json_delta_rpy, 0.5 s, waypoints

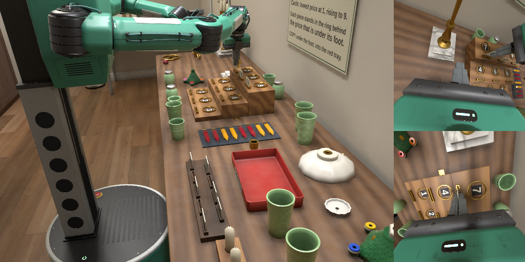R 647 188 905, 0 17 -99, 100 -1 0, 1. L 562 356 945, 66 -26 -70, -8 -96 27, 0. Base. Camera 304 -1229 1313, 9 89 -46, 99 -14 -6

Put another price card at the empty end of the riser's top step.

{"right": {"position": {"x": 0.5, "y": -1.4, "z": -8.8}, "grip": 0.00}, "left": {"position": {"x": 0.1, "y": -0.1, "z": -0.1}, "rotation": {"roll": 0.1, "pitch": 0.0, "yaw": 0.0}}, "base": {"forward": 0.1, "left": 0.0, "turn_left": 0.0}}
